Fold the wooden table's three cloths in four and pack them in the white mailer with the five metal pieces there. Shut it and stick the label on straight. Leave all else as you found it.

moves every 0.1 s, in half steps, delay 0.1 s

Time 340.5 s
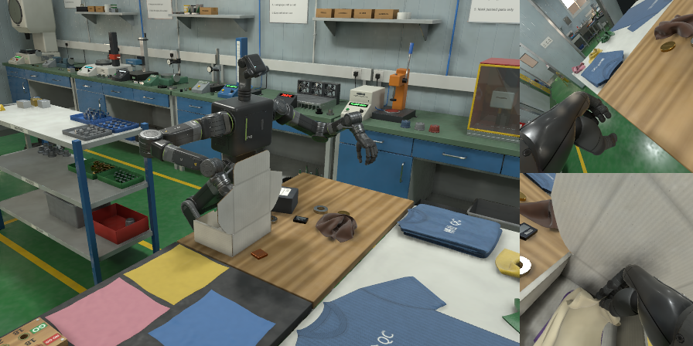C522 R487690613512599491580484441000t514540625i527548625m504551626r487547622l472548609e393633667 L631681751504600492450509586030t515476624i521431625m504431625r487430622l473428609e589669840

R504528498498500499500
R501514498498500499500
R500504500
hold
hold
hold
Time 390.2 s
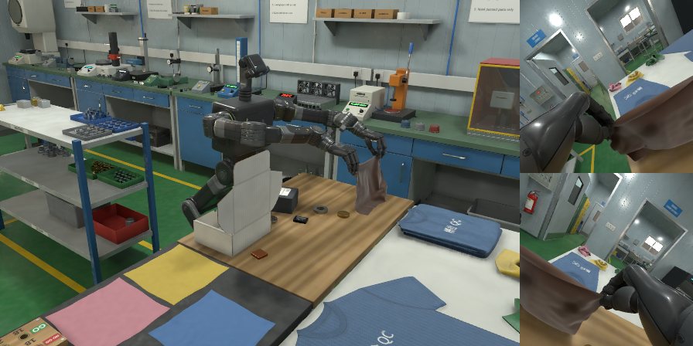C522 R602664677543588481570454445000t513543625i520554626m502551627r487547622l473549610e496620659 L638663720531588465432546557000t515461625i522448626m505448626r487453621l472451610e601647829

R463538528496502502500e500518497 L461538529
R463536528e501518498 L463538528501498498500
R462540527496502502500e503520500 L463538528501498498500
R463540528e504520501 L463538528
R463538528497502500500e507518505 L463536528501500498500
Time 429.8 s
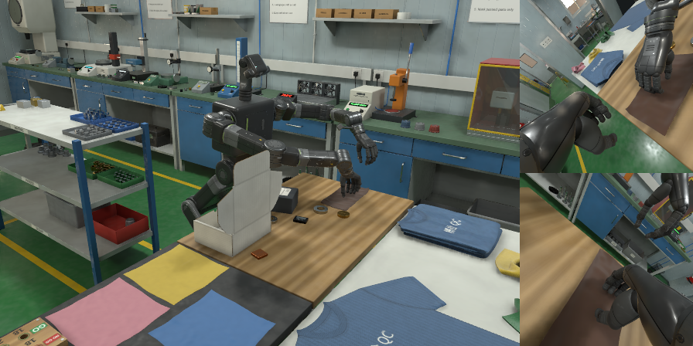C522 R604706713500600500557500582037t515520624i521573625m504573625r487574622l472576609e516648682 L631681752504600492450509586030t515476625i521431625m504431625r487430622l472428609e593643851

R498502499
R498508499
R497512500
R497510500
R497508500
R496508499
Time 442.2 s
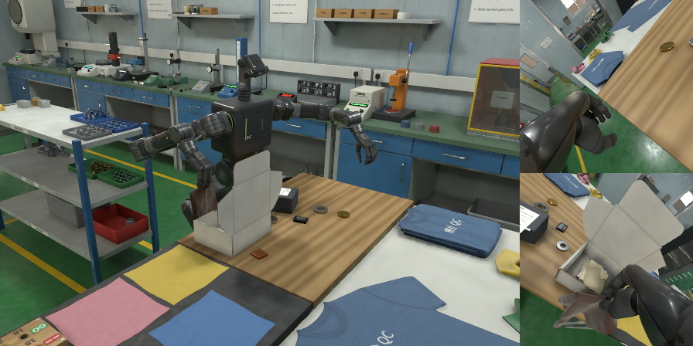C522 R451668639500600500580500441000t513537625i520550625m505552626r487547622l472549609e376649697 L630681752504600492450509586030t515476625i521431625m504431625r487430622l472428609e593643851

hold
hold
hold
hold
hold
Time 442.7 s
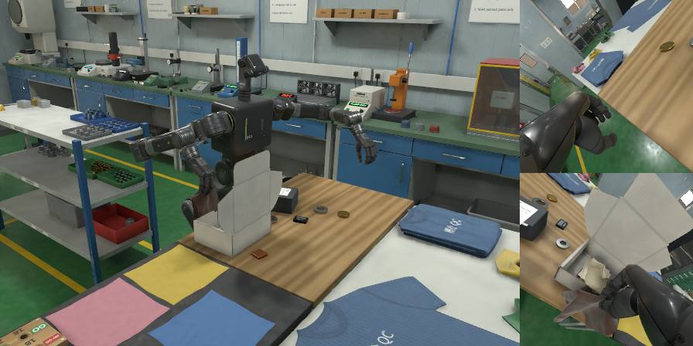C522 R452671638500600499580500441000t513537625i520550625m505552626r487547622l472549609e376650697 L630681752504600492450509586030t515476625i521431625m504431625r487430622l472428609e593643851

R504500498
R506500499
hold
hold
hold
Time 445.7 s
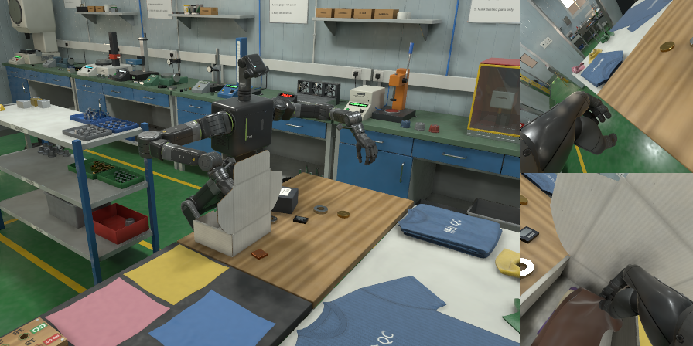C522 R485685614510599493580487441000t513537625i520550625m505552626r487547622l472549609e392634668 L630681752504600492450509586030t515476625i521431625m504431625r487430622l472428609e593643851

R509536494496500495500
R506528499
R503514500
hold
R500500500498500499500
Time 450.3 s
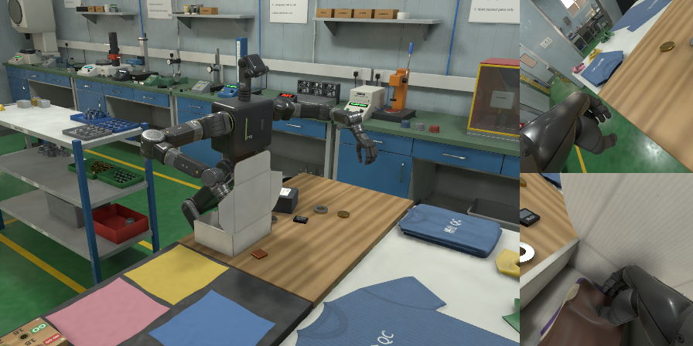C522 R486699613510599493579488440023t515528625i521567626m504566625r487567622l472569609e395633665 L630681752504600492450509586030t515476625i521431625m504431625r487430622l472428609e593643851

R493450507504498505500
R491446509504498505500
R491446513504500505500
R491446516504500505500
R491448520505500506500e493510510
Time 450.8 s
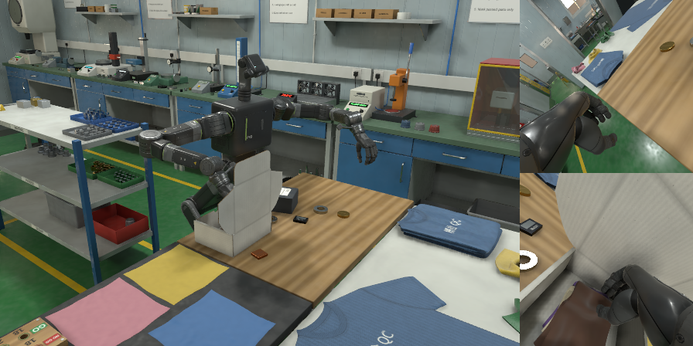C522 R484688615506600495580492441023t515528625i521566626m504566625r487567622l472569609e393634668 L630681752504600492450509586030t515476625i521431625m504431625r487430622l472428609e593643851

R490450525504500508500
R491454528504500508500
R492462526504500505500
R493470520504500505500
R496482512
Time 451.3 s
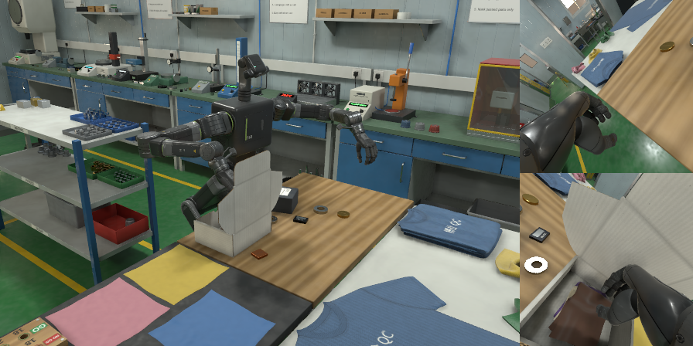C522 R482676621501600499580499440023t515528625i521566626m504566625r487567622l472569609e391635669 L630681752504600492450509586030t515476625i521431625m504431625r487430622l472428609e593643851

hold
hold
hold
R509490516t500495500i500504500m500505500r500505500l500504500
R518482537t500489500i500510500m500511500r500511500l500510500
R529472559t500484500i500515500m500515500r501512500l501512500
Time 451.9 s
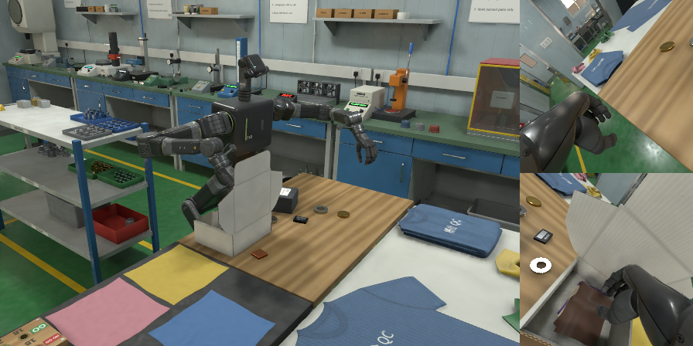C522 R481674623500600500580500440025t515527625i521567626m504567625r487567622l472570609e391635669 L630681752504600492450509586030t515476625i521431625m504431625r487430622l472428609e593643851

R536470571t500482500i500517500m500517500r501514500l500517500
R541470575t500482500i500518500m500518500r500516500l501515499
R544476573501498498500t500484500i500515500m500515500r500517500l500512497
R548486570l500508497
R552492568r500506499
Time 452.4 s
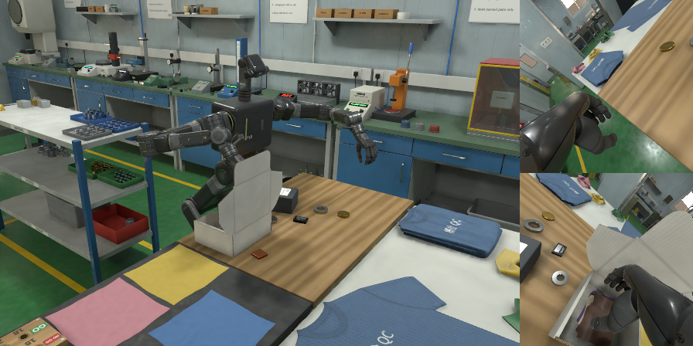C522 R490668639500600500581500441075t515502625i521592626m504592626r487591622l473592608e394633667 L630681752504600492450509586030t515476625i521431625m504431625r487430622l472428609e593643851

R557496569502498501500
R561498567502496501500
R563500566e567464459
R566500566500496500500e575456459
R566500566
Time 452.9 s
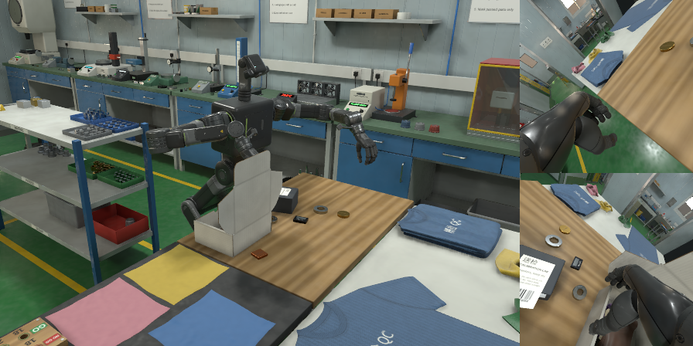C522 R504667655500600500582501442084t515497625i521596626m504596626r488597621l472597606e406627657 L630681752504600492450509586030t515476625i521431625m504431625r487430622l472428609e593643851

R567502564500496500500
R568502560
R567504554501496498500
R565504550e596468482
R566504546501496498500e596468489
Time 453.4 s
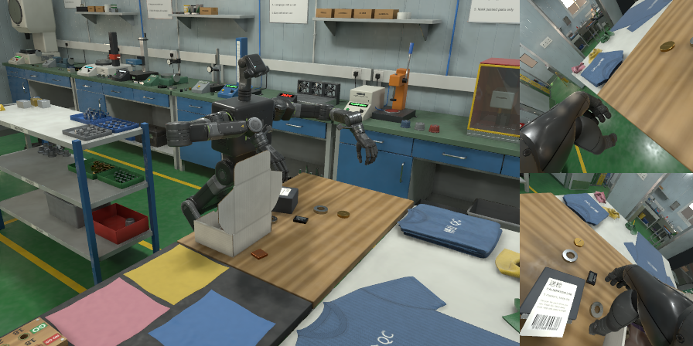C522 R520668669500600500583500444084t515497625i521596626m504596626r488597621l472597606e428617649 L631681752504600492450509586030t515476625i521431625m504431625r487430622l472428609e593643851

R574506537500496500500
R581508527500496500500
R589514519500496500500
R595516510
R595520503500496497500
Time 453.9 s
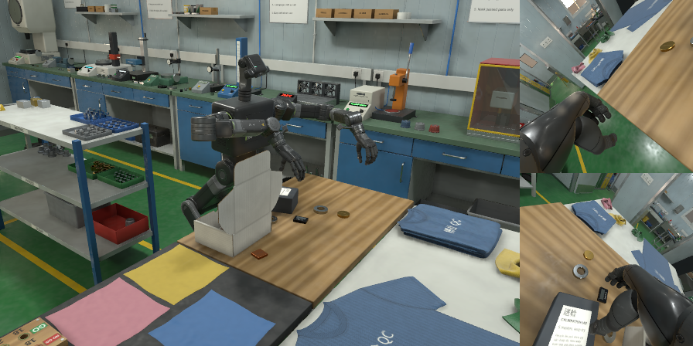C522 R539670677499600500585501447084t515497625i521596626m504596626r488597621l472597606e452612647 L631681752504600492450509586030t515476625i521431625m504431625r487430622l472428609e593643851

R590524500500496497500e584508512
R578528496500496497500e570512512
R568532494e561514514
R555544492
R545554492
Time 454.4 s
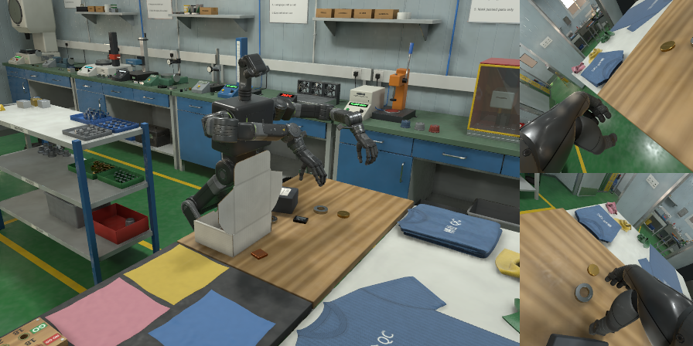C522 R560677677500600500586501449084t515497625i521596626m504596626r488597621l472597606e471614649 L631681752504600492450509586030t515476625i521431625m504431625r487430622l472428609e593643851

R536570494500498500500
R531580495
R523574494e527538507
R513558495
R505530496
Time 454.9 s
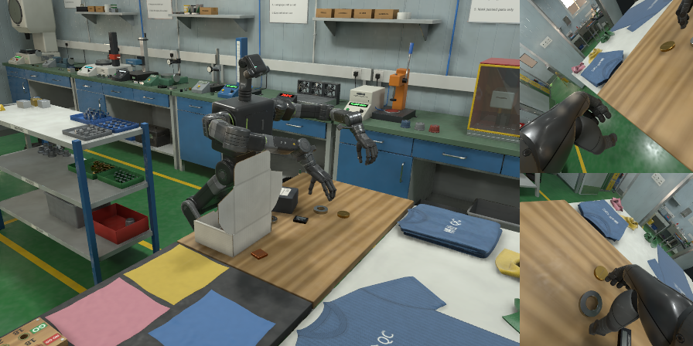C522 R570693675499600501587501450084t515497625i521596626m504596626r488597621l472597606e481623651 L631681752504600492450509586030t515476625i521431625m504431625r487430622l472428609e593643851

hold
R497498498
hold
hold
hold
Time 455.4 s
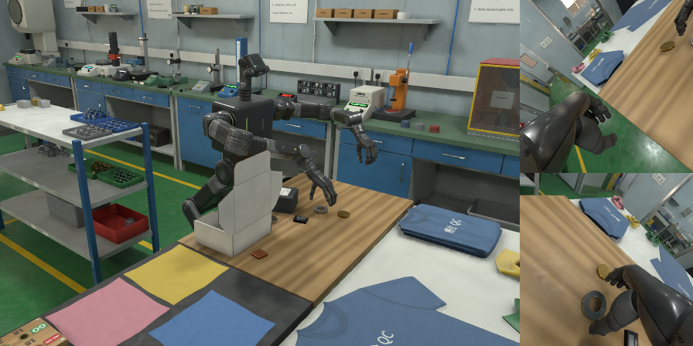C522 R570697675500600500587500450084t515497625i521596626m504596626r488597621l472597606e482625651 L631681752504600492450509586030t515476625i521431625m504431625r487430622l472428609e593642851

hold
hold
R496498499
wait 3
R498504499
R498514499
R497524500
R497530500
R498532499
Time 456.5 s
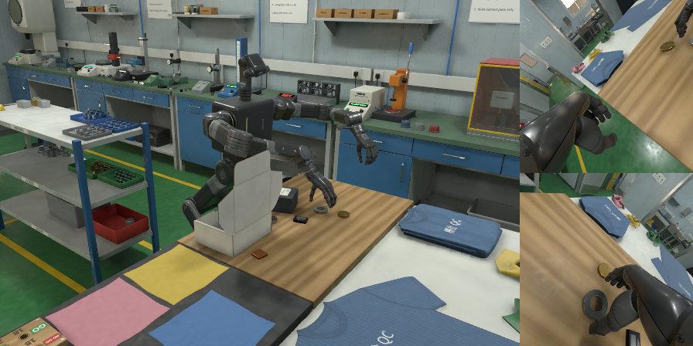C522 R570700675500600500587501450084t515497625i521596626m504596626r488597621l472597606e482627651 L631681752504600492450509586030t515476625i521431625m504431625r487430622l472428609e593642851

R498532499500502497500
R497526500
R499518502
R499510502500500500500
hold
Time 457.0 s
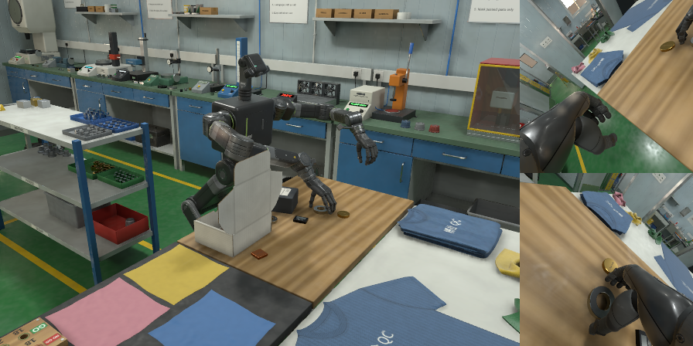C522 R570707675500600500586500449084t515497625i521596626m504596626r488597621l472597606e483632651 L631681752504600492450509586030t515476625i521431625m504431625r487430622l472428609e593642851

hold
hold
Rt500504500i500496500m500495500r500494500l500495502
Rt500509500i500491500m500489500r500488500l501490503
Rt500510500i500490500m500488500r500487500l501490503
Rt500509500i500490500m500488500r500488500l500491501
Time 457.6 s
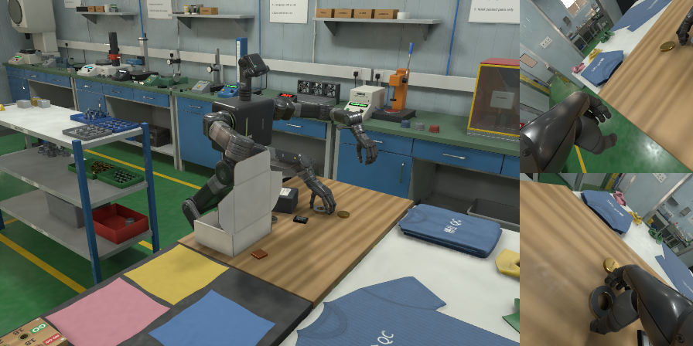C522 R571708675500600500586500450071t515503625i521590626m504589626r488588621l473590609e483632652 L631681752504600492450509586030t515476625i521431625m504431625r487430622l472428609e593642851

Rt500509500i500490500m500495500r500495500l500494500
Rt500504500i500491500m500495500r500495500l500496500
Rt500495500i500496500m500499500r500497500l500496500
Rt500503499i500498499m500498499r500495500l500495500
Rt501516499i500494499m500496499
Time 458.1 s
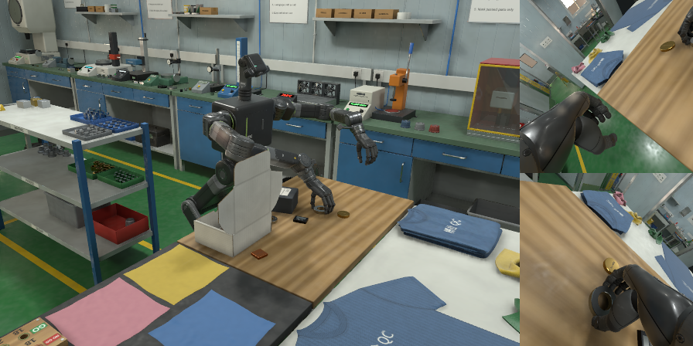C522 R571708675500600500586500449059t515506625i521579626m504581626r488578621l473581609e483632652 L631681752504600492450509586030t515476625i521431625m504431625r487430622l472428609e593642851

Rt501528497i499488498m500493499
Rt501528496i499485497m500492498
Rt501528495i499482497m500488498r500498500l500498500
Ri500481497r500497500l500496500
Rm501487498r500497500
Rt501528495
hold
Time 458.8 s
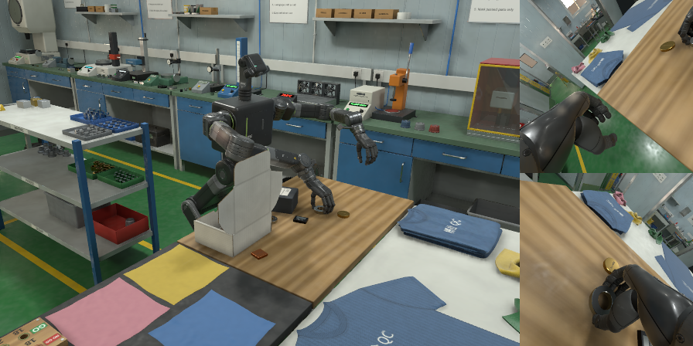C522 R571708675500600500586500449054t515510625i522578625m504579625r488573621l473574609e483632652 L631681752504600492450509586030t515476625i521431625m504431625r487430622l472428609e593642851

hold
R496480499
R496460499e497470498
R493436500
R489426502
R483422503
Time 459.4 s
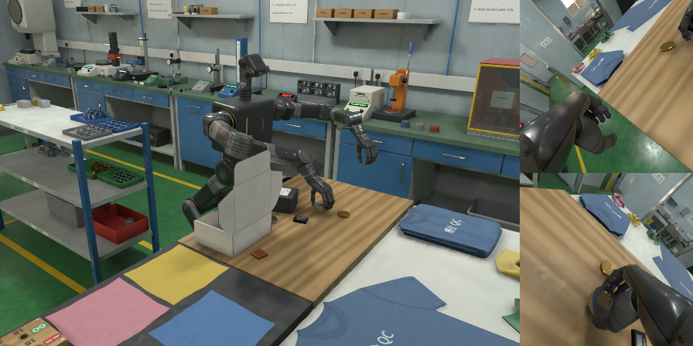C522 R570702675500600500586500450054t515510625i522578625m504579626r488573621l473574609e482628651 L631681752504600492450509586030t515476625i521431625m504431625r487430622l472428609e593642851

R476424500
R463428501500500497500e461456490
R450430499498502496500
R438440501
R435448499498502499500
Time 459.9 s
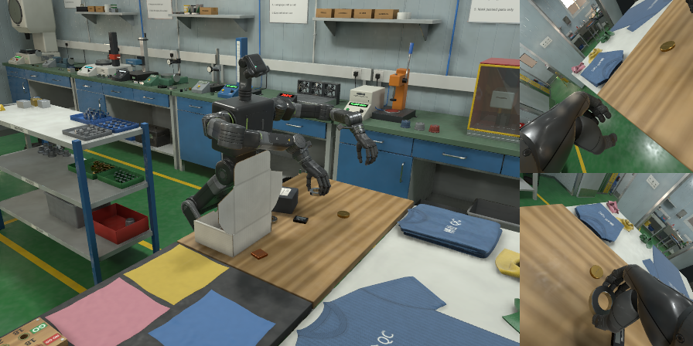C522 R564685675502600499586498449054t515510625i522578625m504579626r488573621l473574609e474618649 L631681752504600492450509586030t515476625i521431625m504431625r487430622l472428609e593643851

R433464497498502499500
R432474496
R426484497498502499500
R420486496500502497500
R416488495
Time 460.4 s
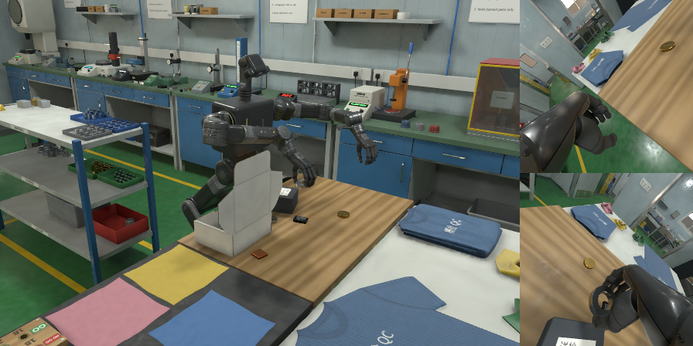C522 R548677675504600498585496448054t515510625i522578625m504579626r488573621l473574609e459615646 L631681752504600492450509586030t515476625i521431625m504431625r487430622l472428609e593643851

R414488491498502499500e411502499
R416488488498502499500e407502504
R419490483
R425494475500502500500
R431496469500502500500
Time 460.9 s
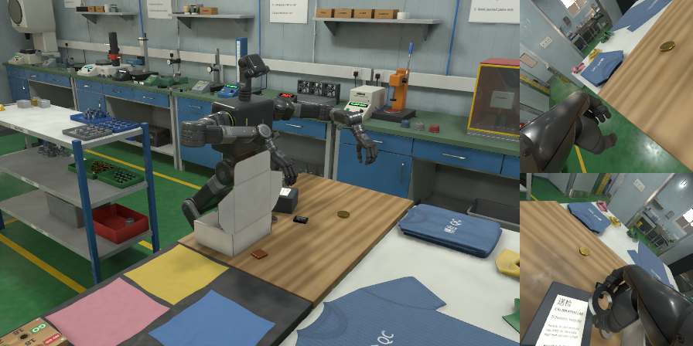C522 R529675672506600497584493446054t515510625i522578625m504579626r488573621l473574609e437617646 L631681752504600492450509586030t515476625i521431625m504431625r487430622l472428609e593643851

R440496460498502499500
R446496455498502499500
R447498451498502499500
R446498448498502499500
R444498444500502497500
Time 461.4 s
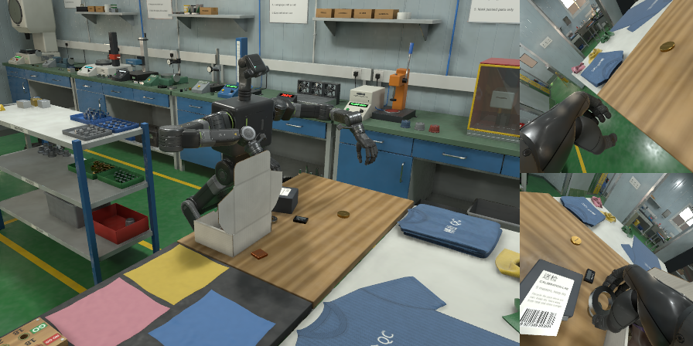C522 R514675663507600496583492445054t515510625i522578625m504579626r488573621l473574609e415624652 L631681752504600492450509586030t515476625i521431625m504431625r487430622l472428609e593643851

R446498445498502496500
R445498442
R445498442498502499500
R446496441498504499500
R449496440e452530544
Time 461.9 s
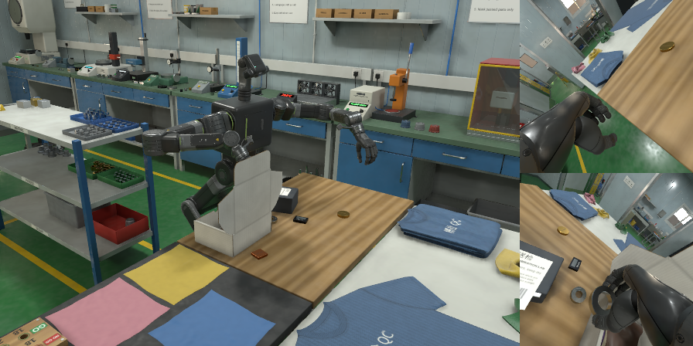C522 R500675648509599495582490444054t515510625i522578625m504579626r488573621l473574609e395632666 L630681752504600492450509586030t515476625i521431625m504431625r487430622l472428609e593643851

R451498441497502498500
R452498440
R454502434498502499500
R456504427
R459508423498502499500
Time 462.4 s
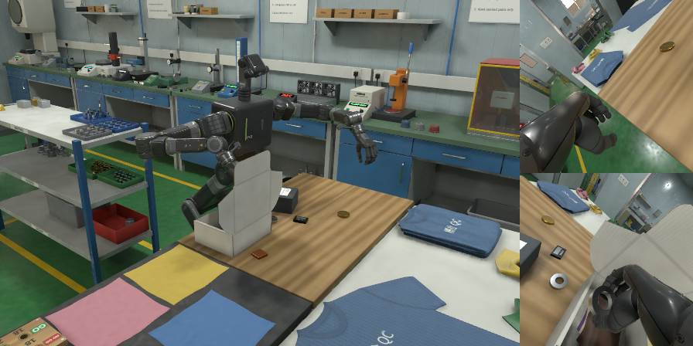C522 R489675635510599493581488443054t515510625i522578625m504579626r488573621l473574609e388637672 L630681752504600492450509586030t515476625i521431625m504431625r487430622l472428609e593643851

R463510420498502499500
R468514424
R473514427498502499500
R481518440t502529495i498483497m500488497e509500491
R487524452498504499500e509502491
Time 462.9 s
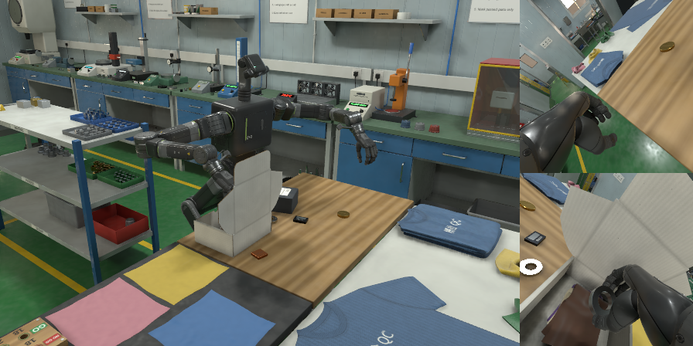C522 R480678617511599492580487442054t515510625i522578625m504579626r488573621l473574609e388636673 L630681752504600492450509586030t515476625i521431625m504431625r487430622l472428609e593643851

R496538468e510500490
R498552474
R501556484
R504546491
R504526498
